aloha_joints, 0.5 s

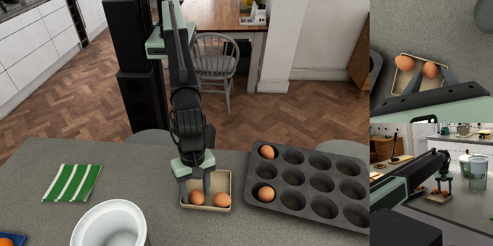R joints 76 373 0 -84 -16, 276 -890 953, 3 -9 -100, -87 -50 2, 56. Torso joints 708. Camera 347 -1276 1571, -16 74 -65, 99 16 -7
[1.324, 0.373, 0.005, -1.472, -0.275, 0.51, 0.708]

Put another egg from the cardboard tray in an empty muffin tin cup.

[1.324, 0.373, 0.006, -1.472, -0.276, 0.49, 0.710]
